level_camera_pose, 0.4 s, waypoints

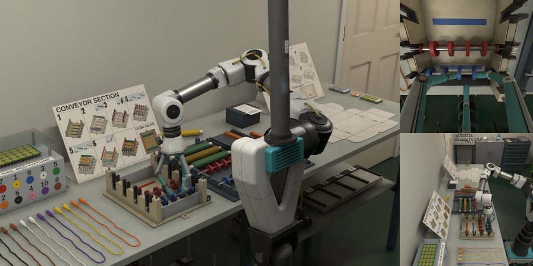R -64 964 1750, 11 99 -10, 97 -8 21, 38, tips 0 -30 199, 27 17 199, -13 7 196. Base. Camera 1033, 0 39 92, 100 -1 0
R484741688511599490597492521038t500500500i500500500m500500500 B500500500

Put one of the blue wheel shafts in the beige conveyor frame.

R484741688510599489598493520037i501500500 B500501500
